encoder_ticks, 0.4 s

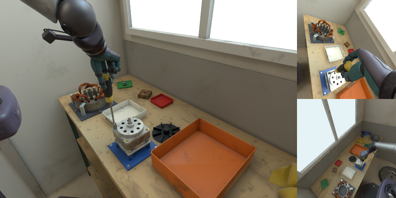R joints 47 17 8 111 42 56 -110, 419 -157 1125, 0 -1 -100, 71 71 -1, 26, tips 14 26 125, 24 67 125, 6 67 125, -10 43 56, -22 42 51. Torso joints 798. Base. Camera 221 -652 1360, 51 69 -51, 78 -62 -5
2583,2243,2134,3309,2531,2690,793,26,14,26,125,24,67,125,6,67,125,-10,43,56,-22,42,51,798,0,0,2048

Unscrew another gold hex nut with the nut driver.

2545,2410,2212,3072,2245,3036,446,11,16,43,120,23,57,122,6,58,121,-10,43,56,-21,41,51,797,0,0,2048
